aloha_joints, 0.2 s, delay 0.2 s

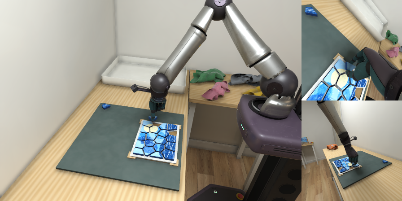R joints 29 52 39 107 101 -59 -39, 504 -69 64, -1 14 -99, 15 -98 -14, 12, tips 15 27 125, 16 64 125, 7 44 68, -10 41 60, -21 40 55. Torso joints 723. Base. Camera 401 736 659, 12 -84 -53, -98 -18 5
[0.506, 0.907, 0.675, 1.865, 1.762, -1.028, -0.682, 0.13, 0.015, 0.027, 0.125, 0.016, 0.064, 0.125, 0.007, 0.044, 0.068, -0.010, 0.041, 0.060, -0.021, 0.040, 0.055, 0.723, 0.000, 0.000, 0.000]

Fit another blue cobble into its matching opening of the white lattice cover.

[0.506, 0.933, 0.666, 1.877, 1.823, -1.054, -0.555, 0.00, 0.015, 0.033, 0.124, 0.016, 0.058, 0.124, 0.006, 0.044, 0.068, -0.010, 0.041, 0.060, -0.021, 0.040, 0.055, 0.723, 0.000, 0.000, 0.000]
